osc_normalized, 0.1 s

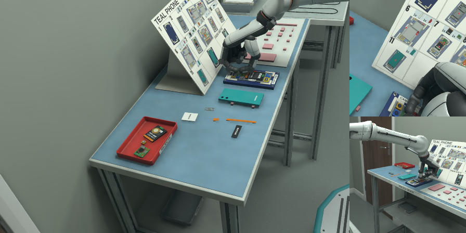R 634 -37 13, -1 18 -98, 100 3 0, 0, tips 25 56 153, 27 79 155, 9 62 101, -14 57 90, -30 56 81. Base. Camera 300 976 710, 41 -66 -63, -90 -41 -15

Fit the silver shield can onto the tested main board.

[-0.003, 0.031, 0.081, 0.002, -0.004, -0.043, 1.00, 0.000, 0.000, 0.000, 0.000, 0.000, 0.000, 0.000, 0.000, 0.000, 0.000, 0.000, 0.000, 0.001, -0.002, 0.010, 0.000, 0.000, 0.000]
